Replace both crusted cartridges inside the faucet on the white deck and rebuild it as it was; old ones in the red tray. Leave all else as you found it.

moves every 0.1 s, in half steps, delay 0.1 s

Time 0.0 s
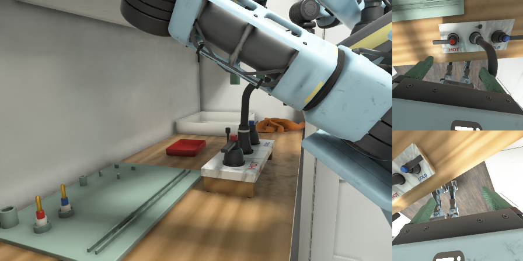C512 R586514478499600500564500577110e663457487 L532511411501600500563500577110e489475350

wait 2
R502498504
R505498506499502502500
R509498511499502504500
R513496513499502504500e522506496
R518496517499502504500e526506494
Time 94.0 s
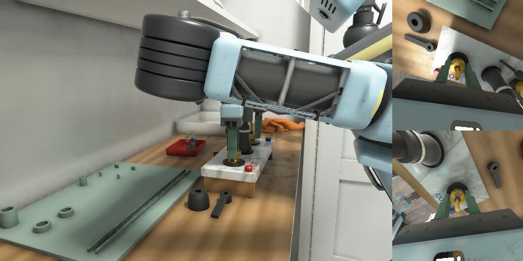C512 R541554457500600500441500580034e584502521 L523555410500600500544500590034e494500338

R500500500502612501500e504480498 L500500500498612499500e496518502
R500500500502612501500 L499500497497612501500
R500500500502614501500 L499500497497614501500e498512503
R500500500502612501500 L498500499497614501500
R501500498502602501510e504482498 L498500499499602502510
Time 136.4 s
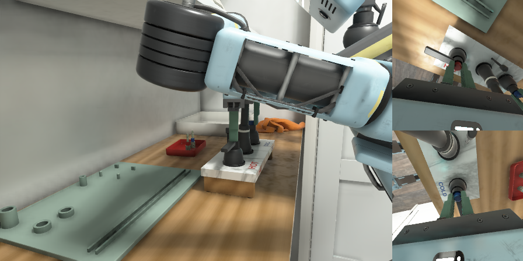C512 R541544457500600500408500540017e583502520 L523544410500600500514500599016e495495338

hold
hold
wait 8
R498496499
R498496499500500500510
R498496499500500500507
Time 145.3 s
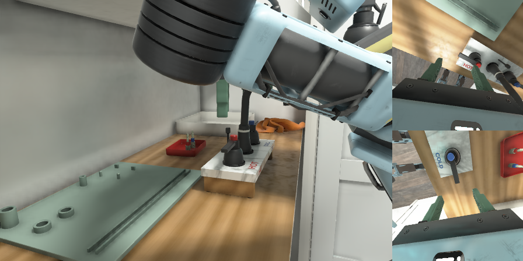C512 R550525476500600500408500539070e602493528 L515526391500600500514500599070e500491319

L500500500
hold
hold
hold
hold
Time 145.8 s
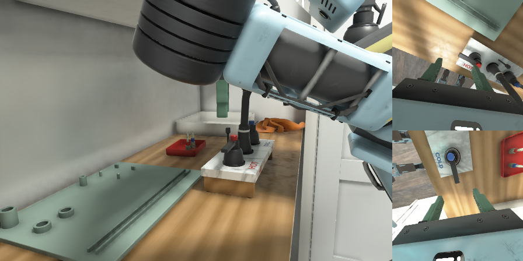C512 R550525476500600500408500539070e602493528 L515526392500600500514500599070e500491319

hold
hold
hold
hold
hold
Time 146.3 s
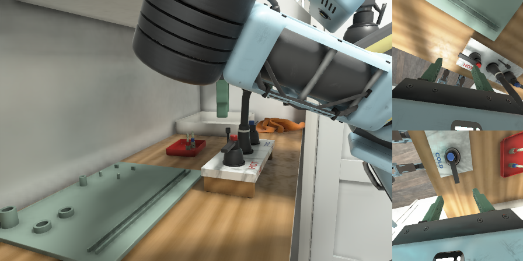C512 R550525476500600500408500539070e602493528 L515526392500600500514500599070e500491319

done
